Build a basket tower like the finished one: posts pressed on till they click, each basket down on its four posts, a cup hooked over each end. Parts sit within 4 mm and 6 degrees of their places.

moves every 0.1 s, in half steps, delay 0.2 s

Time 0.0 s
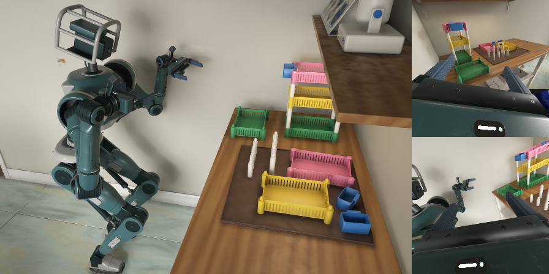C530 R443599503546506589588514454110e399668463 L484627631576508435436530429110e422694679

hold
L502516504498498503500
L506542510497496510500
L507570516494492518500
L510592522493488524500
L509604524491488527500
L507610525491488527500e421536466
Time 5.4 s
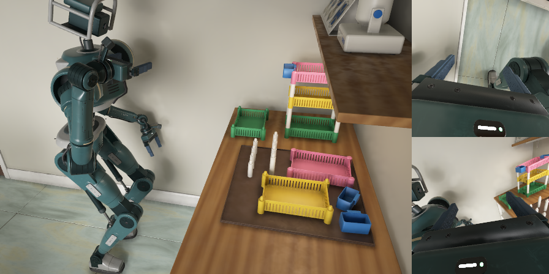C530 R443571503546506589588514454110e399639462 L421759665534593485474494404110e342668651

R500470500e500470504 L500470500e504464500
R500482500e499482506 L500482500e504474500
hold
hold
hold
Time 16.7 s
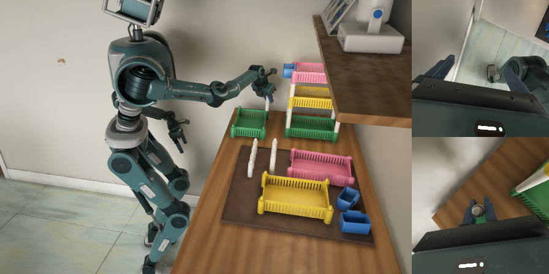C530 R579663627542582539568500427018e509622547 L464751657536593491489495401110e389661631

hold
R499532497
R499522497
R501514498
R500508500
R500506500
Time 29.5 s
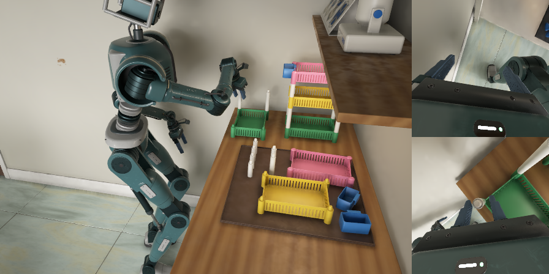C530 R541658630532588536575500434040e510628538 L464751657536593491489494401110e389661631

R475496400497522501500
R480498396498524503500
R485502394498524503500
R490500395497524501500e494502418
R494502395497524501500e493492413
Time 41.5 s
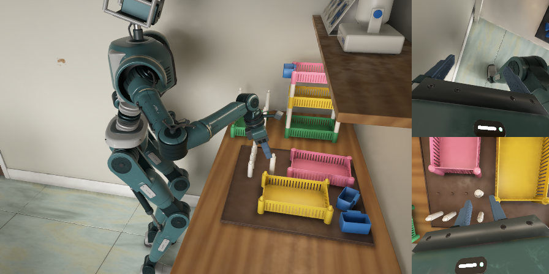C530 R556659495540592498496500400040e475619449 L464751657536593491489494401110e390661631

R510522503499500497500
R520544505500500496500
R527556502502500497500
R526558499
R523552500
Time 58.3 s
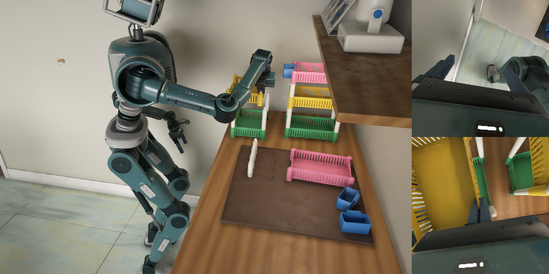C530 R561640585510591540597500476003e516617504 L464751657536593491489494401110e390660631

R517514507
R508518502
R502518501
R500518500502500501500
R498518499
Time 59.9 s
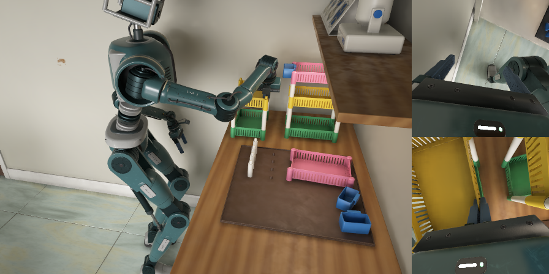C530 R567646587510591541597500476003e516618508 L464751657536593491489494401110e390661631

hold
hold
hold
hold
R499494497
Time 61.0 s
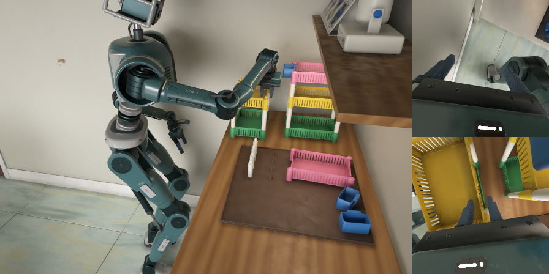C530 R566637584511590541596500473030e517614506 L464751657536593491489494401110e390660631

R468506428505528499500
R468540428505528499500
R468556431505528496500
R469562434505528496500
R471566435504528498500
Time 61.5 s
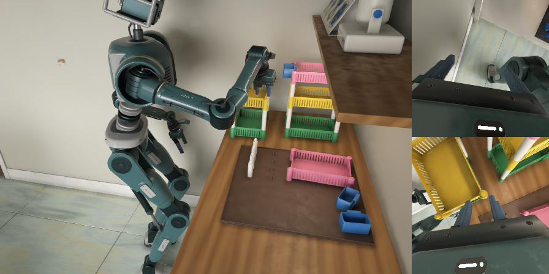C530 R559632568524588541587500451040e511617487 L464751657536593491489494401110e390660631

R473568436504528498500e438540439
R473570438504528498500
R474570441503528495500
R477568445503526495500
R477562452502520497500
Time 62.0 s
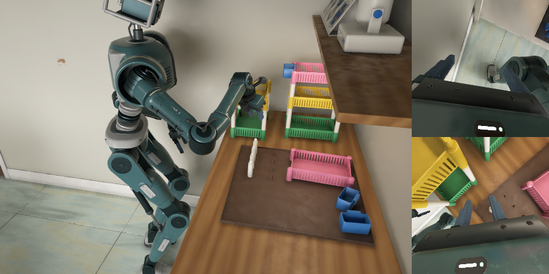C530 R551650549538585537570500429040e494628467 L464751657536593491489494401110e390661631

R483546462501512498500
R489530475
R496514491
R498504499
hold
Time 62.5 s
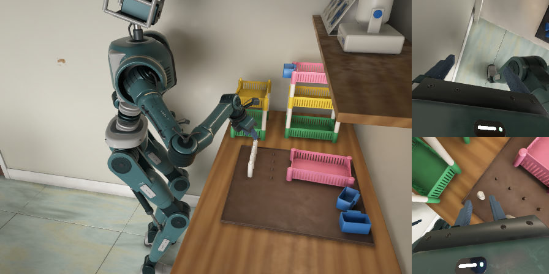C530 R546664538546583532558500419040e480631457 L464751657536593491489494401110e389661631

hold
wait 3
R509522508
R520542514503500499500
R527552518
R528554519
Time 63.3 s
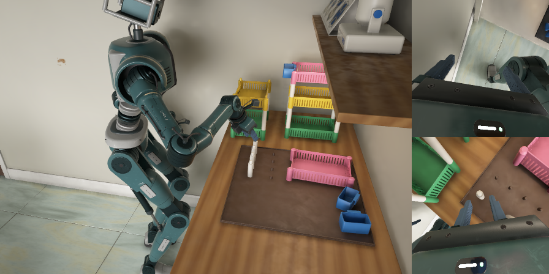C530 R547668539545583533558500419040e481633459 L464751657536593491489494401110e390661631

R526550520
R520538517
R511522509
hold
hold
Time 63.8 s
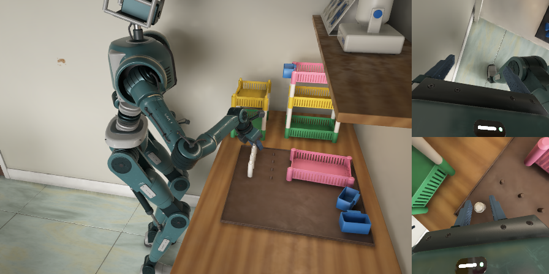C530 R554681544546583533558501419040e483639465 L464751657536593491489494401110e390661631

R500500500500500500460
R500500500
hold
hold
hold
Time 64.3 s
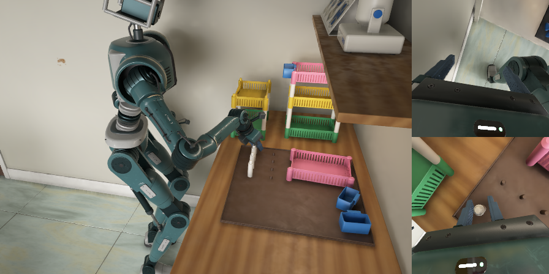C530 R554681544546583533558500419028e483639465 L464751657536593491489494401110e390661631

hold
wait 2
R500474500
R500446504
R496422511
R492406521500498500500
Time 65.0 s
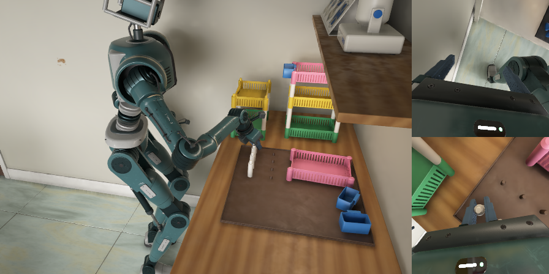C530 R554677544546582533558500419018e484638465 L464751657536593491489494401110e390661631

R493400528500496500500
R493400535500496500500
R495402541500496500500
R498404547500496500500
R502410557499496502500
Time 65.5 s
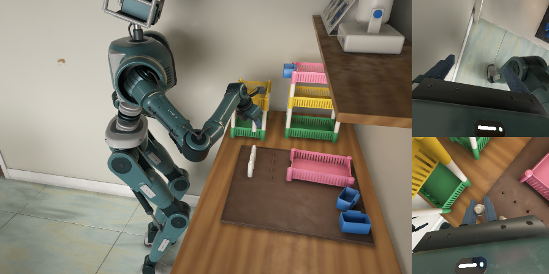C530 R552654550545582534560500420018e492632468 L464751657536593491489494401110e390661631

R506418566499496502500
R510428578500496500500
R513440586501496498500
R520454593501496498500
R525468596500496500500
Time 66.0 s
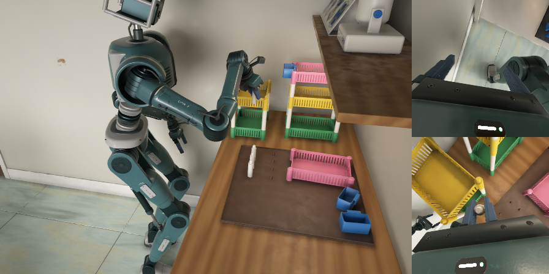C530 R553628569543583536563500423018e511620490 L464751657536593491489494401110e390661631

R530480600500496500500
R533492602501496498500
R540502599501496498500
R543510597500496500500
R545514593501496498500
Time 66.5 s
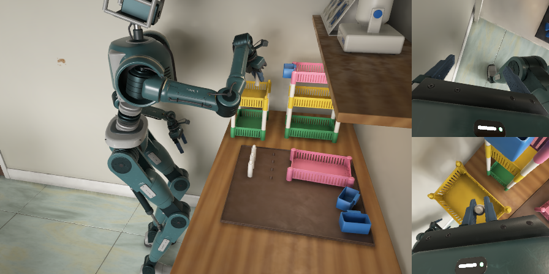C530 R560622594542583536566500425018e518613510 L464751657536593491489494401110e390661631

R547514587503496499500
R541512565
R532508544
R518506520
R507502504501500498500
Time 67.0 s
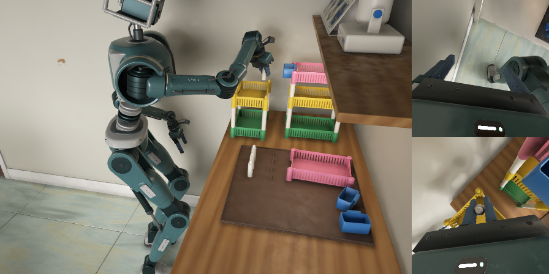C530 R571624618540584538569500427018e517606534 L464751657536593491489494401110e390661631

hold
hold
hold
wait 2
R514502515
R527506529
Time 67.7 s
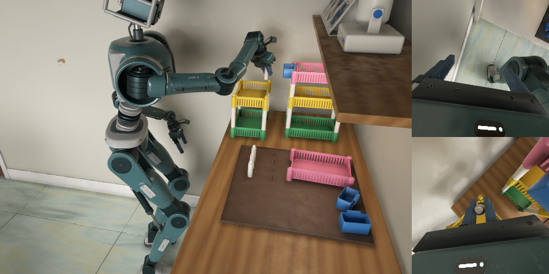C530 R573625620541583538569500427018e516605537 L464751657536593491489494401110e390661631

R524510530
R518516520
R510522510
R504526505
R500526500
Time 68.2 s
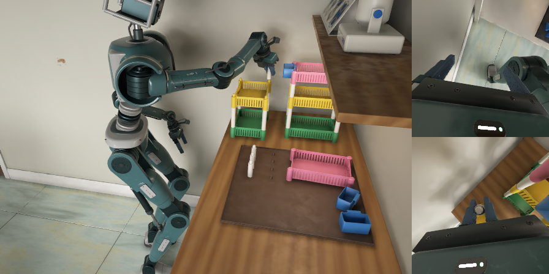C530 R578627626540583538569500427018e514602546 L464751657536593491489494401110e390661631

R498526499
R499532497
R499538497
R499542497
hold
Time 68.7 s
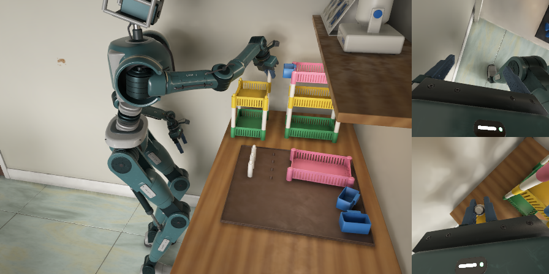C530 R579631626542582539569499427018e514604545 L464751657536593491489495401110e390660631

R501532498
R500524500
R500516500
R500508500
hold
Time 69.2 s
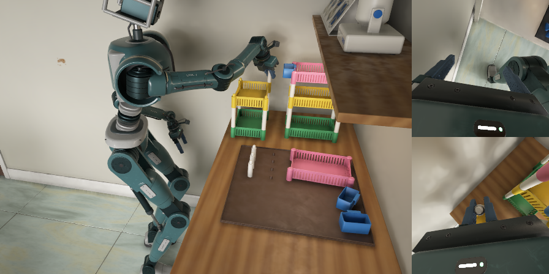C530 R579631626541582539569500427018e514604545 L464751657536593491489494401110e390661631

hold
R500500500500500500500
hold
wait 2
R500500500500500500522
hold
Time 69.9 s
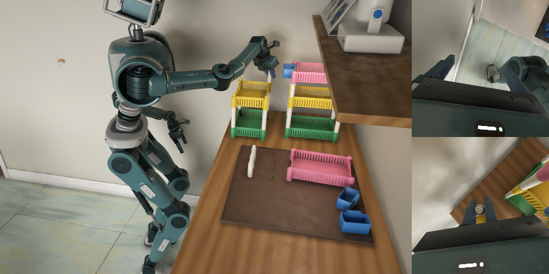C530 R579631626541583539569500427018e514604545 L464751657536593491489494401110e389661631

hold
hold
hold
hold
R498494496
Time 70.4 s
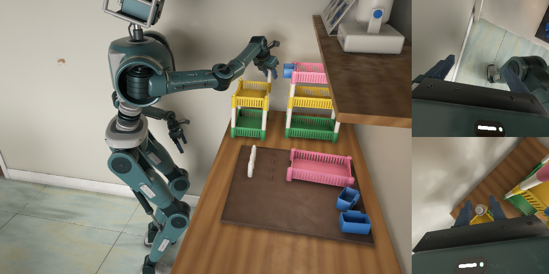C530 R579631626541583539569500427040e514604545 L464751657536593491489494401110e389661631

R488480489499500502500
R474468473499502502500
R455466453499506502500
R446476434499510502500
R443490419498514503500
R447502409496516502500
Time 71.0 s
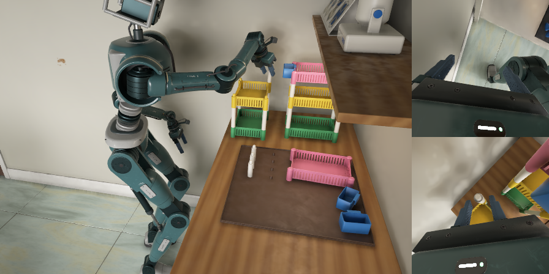C530 R573625620541583537567500426040e516605537 L464751657536593491489494401110e389661631

R451508405496518502500
R456512405498518503500e496534424
R459514402497518505500
R460518401497518505500
R462522402498518503500
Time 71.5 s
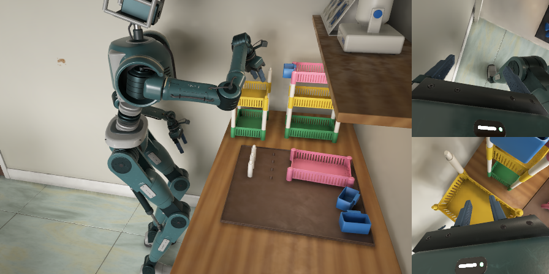C530 R558625593545584529554500416040e518614509 L464751657536593491489494401110e389661631

R465528401498518503500
R467530402497518505500e472516417
R470534404497518505500e468500412
R473542403497520505500e459504411
R475546404498520503500
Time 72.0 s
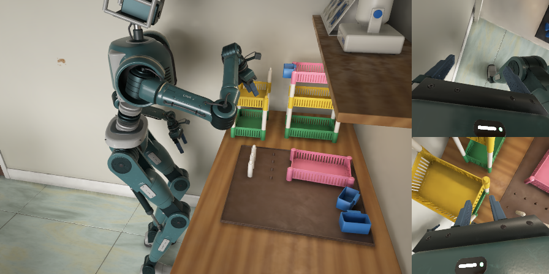C530 R549631569547586521540500409040e512619491 L464751657536593491489494401110e389661631

R478552411498518503500
R482558416498518503500
R484566419498518503500
R490572425498516503500
R496578435498516503500
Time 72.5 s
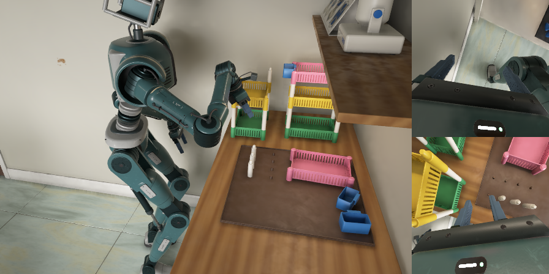C530 R543644544547587511523500403040e498622469 L464751657536593491489494401110e390661631

R499576451499512502500
R501562466499506502500
R502540480
R502518492
hold
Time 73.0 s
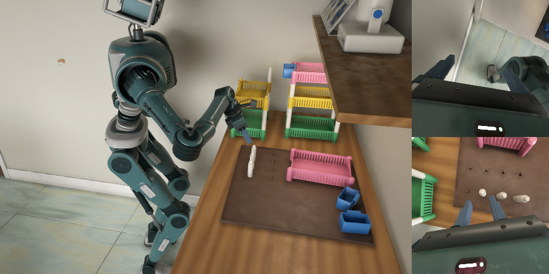C530 R542664528546589505511500401040e484626458 L464751657536593491489494401110e390661631

hold
hold
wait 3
R508514502501502498500
R517530503502502497500
R520540502502500497500
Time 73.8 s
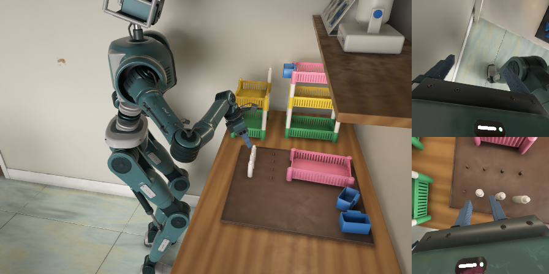C530 R543667527546588505511500401040e483627457 L464751657536593491489494401110e390661631

R521544503
R524544502
R524544502
R520538502
R515528502
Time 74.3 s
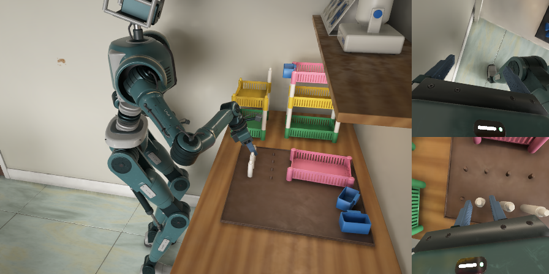C530 R549679528548588506511501401040e483632460 L464751657536593491489494401110e390661631

R509514501
hold
hold
R499500502502500501460
hold
hold
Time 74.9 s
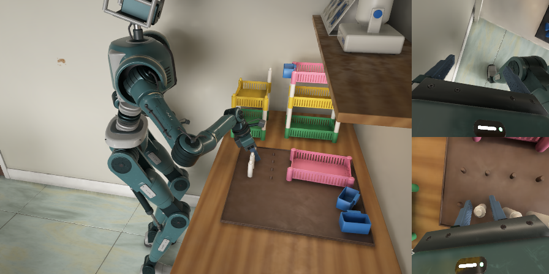C530 R551683528548588506511501401040e484634462 L464751657536593491489494401110e390661631

hold
hold
R500500500
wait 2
R499476502
R500448507
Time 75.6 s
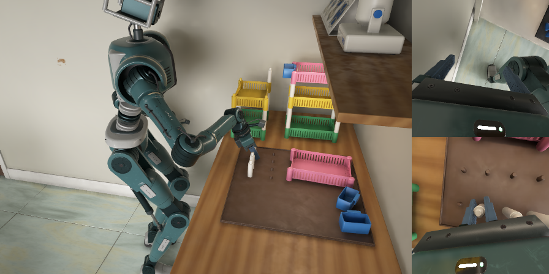C530 R551683528547588506511501401018e484634461 L464751657536593491489494401110e390661631

R498426524500492500500
R496414539500484500500e533472510
R496410551500480500500e542470520
R495410557500478500500
R494414561500478500500
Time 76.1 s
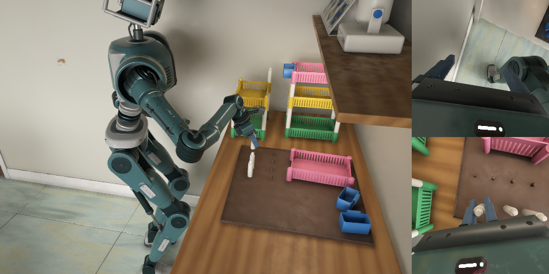C530 R550666534547588510519501402018e491628464 L464751657536593491489494401110e389661631

R494418566500478500500
R495422573500478500500
R493426579500478500500
R491434583500478500500
R491440587500478500500
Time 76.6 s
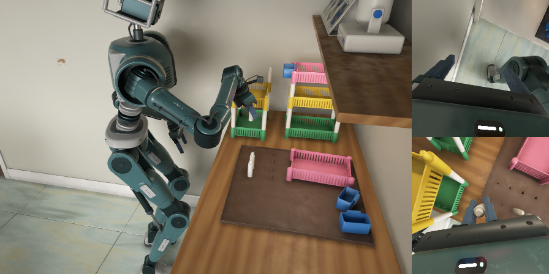C530 R548642553544588519539501408018e505621477 L464751657536593491489494401110e390661631

R492448593500476500500
R490454596500476500500
R490464601500478500500
R489472602500478500500
R488480604502478501500
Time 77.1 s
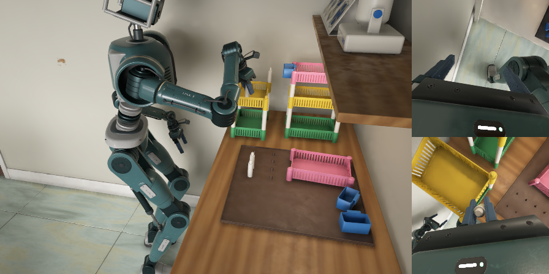C530 R546628576539588527557500418018e514614494 L464751657536593491489494401110e390661631

R489488607502478501500
R489496607500478500500
R487502606501478498500
R489510602501480498500
R490514596503484499500
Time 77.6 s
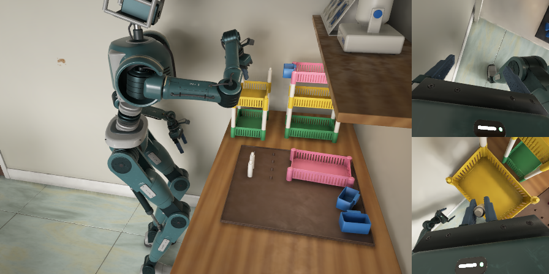C530 R542624605532589534573500431018e519608518 L464751657536593491489494401110e390661631

R493514577503490499500
R496510551
R499506525
R500502507500500500500
hold
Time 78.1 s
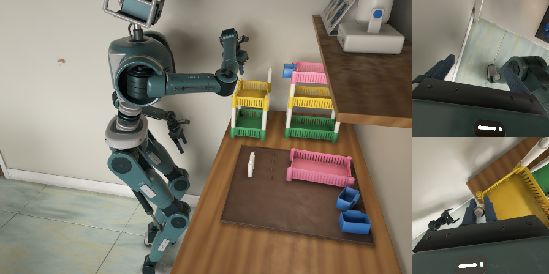C530 R540627628528588538581500441018e516605537 L464751657536593491489494401110e390661631

hold
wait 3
R510504515
R521506528
R519512527
R512518519501500498500
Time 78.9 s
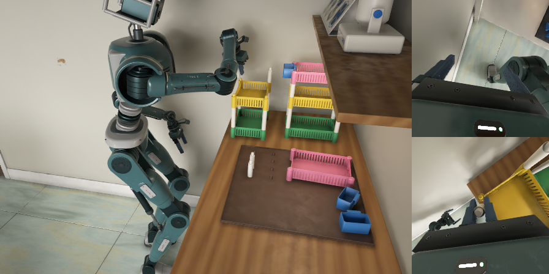C530 R541627630528588538581500441018e516605539 L464751657536593491489494401110e390661631

R507522508
R502524501
R501526498
R498526499
R498530499
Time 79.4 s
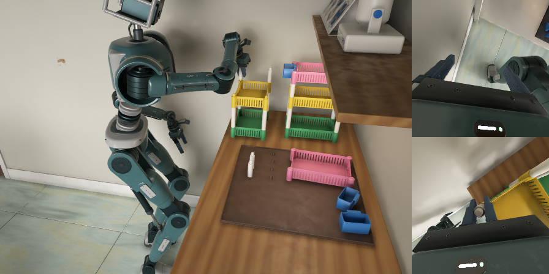C530 R544633634528588538581500441018e515607542 L464751657536593491489494401110e390661631

R498538499
R499540497
hold
R502532497
R504522498
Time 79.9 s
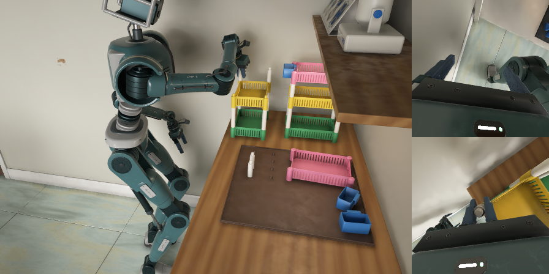C530 R543633635530587539581499441018e515607542 L464751657536593491489494401110e390661631

R503514499
R501508498
R500506500
hold
hold
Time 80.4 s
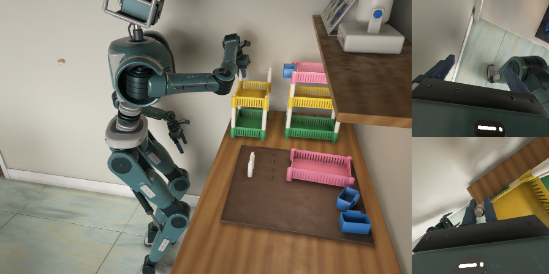C530 R544633634529588539581499441018e514607542 L464751657536593491489494401110e389661631

R500500500500500500500
hold
hold
hold
R500500500500500500522
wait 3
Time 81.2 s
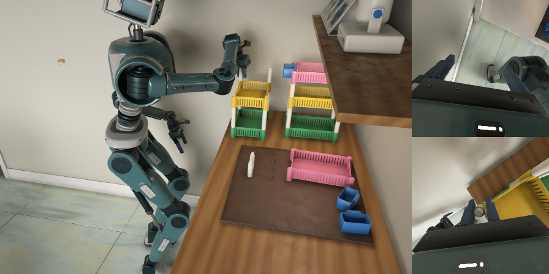C530 R544633634528588538581500441028e515607542 L464751657536593491489494401110e389661631

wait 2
R498494496
R491478488
R485462470500502500500
R479460444499508502500
R476468421497514501500
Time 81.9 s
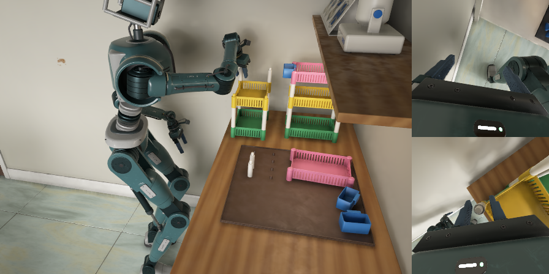C530 R543631633528588538581500441040e515606541 L464751657536593491489494401110e389661631

R476478405497522501500
R479488397499526502500
R482496395498528503500
R485502394496528502500
R487506395496528502500e499490414
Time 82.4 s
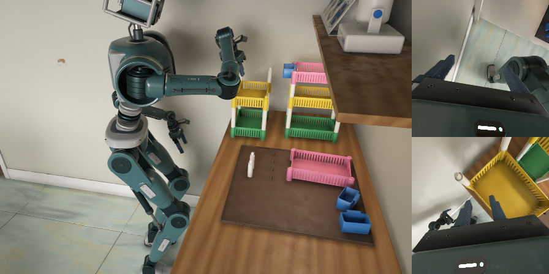C530 R537623612534588533571500429040e519605524 L464751657536593491489494401110e390661631

R490512395498528503500e493476404
R492516394499528502500e486480404
R495522393499528502500
R497528397498528503500e473494411
R499532398498530503500e467492409
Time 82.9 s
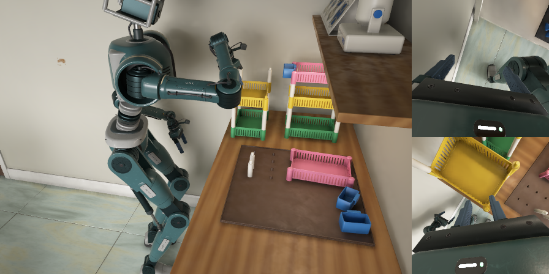C530 R533625582540589523550500413040e517603499 L464751657536593491489494401110e390660631

R501536399496528502500
R503542403498528503500
R504548405498528503500
R505552408499528502500
R507556412499528502500
